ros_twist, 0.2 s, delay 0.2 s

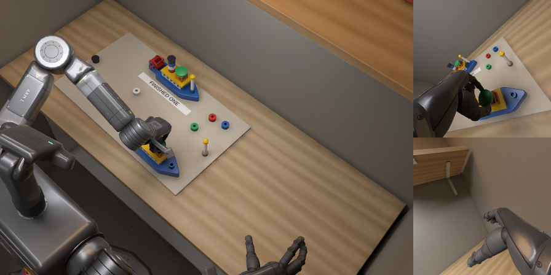R 328 -473 405, 86 38 -33, 49 -80 34, 96, tips 15 -12 123, 21 106 124, 4 106 125, -13 107 122, -28 104 102. L 445 24 127, -3 12 -99, -99 -16 1, 25, tips 15 -18 124, 15 -72 125, 7 -45 62, -10 -42 56, -22 -42 51. Base. Camera -60 -574 1405, 41 33 -85, 67 -74 3

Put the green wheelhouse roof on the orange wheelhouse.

right_twist: {linear: {x: 0.000, y: 0.000, z: 0.000}, angular: {x: 0.00, y: 0.00, z: 0.00}}
right_gripper: {position: 0.096}
right_thumb: {thumb_x: 0.000, thumb_y: 0.000, thumb_z: 0.000}
right_index: {index_x: 0.000, index_y: 0.000, index_z: 0.000}
right_middle: {middle_x: 0.000, middle_y: 0.000, middle_z: 0.000}
right_ring: {ring_x: 0.000, ring_y: 0.000, ring_z: 0.000}
right_little: {little_x: 0.000, little_y: 0.000, little_z: 0.000}
left_twist: {linear: {x: 0.000, y: -0.001, z: -0.019}, angular: {x: 0.00, y: 0.00, z: 0.00}}
left_gripper: {position: 0.010}
left_thumb: {thumb_x: 0.000, thumb_y: 0.000, thumb_z: 0.000}
left_index: {index_x: 0.000, index_y: 0.000, index_z: 0.000}
left_middle: {middle_x: 0.000, middle_y: 0.000, middle_z: 0.000}
left_ring: {ring_x: 0.000, ring_y: 0.000, ring_z: 0.000}
left_little: {little_x: 0.000, little_y: 0.000, little_z: 0.000}
cmd_vel: {linear: {x: 0.000, y: 0.000}, angular: {z: 0.00}}
